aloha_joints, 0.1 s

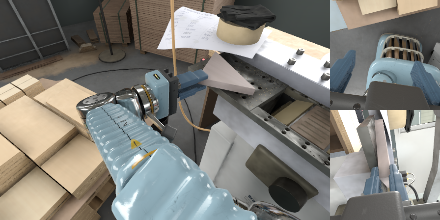R joints -120 43 -102 132 -64 95 24, 263 -294 624, -9 -100 0, 0 0 100, 17. L joints -20 7 2 79 -19 101 19, 424 204 604, 0 0 -100, 0 -100 0, 94. Torso joints 255. Camera 38 -45 871, 57 -39 -73, -57 -82 0
[-0.352, 0.121, 0.031, 1.376, -0.334, 1.770, 0.336, 1.00, -2.092, 0.742, -1.787, 2.300, -1.114, 1.660, 0.415, 0.18, 0.255]

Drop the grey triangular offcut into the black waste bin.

[-0.352, 0.121, 0.030, 1.377, -0.334, 1.769, 0.336, 1.00, -2.193, 0.741, -1.781, 2.272, -1.098, 1.645, 0.342, 0.00, 0.255]
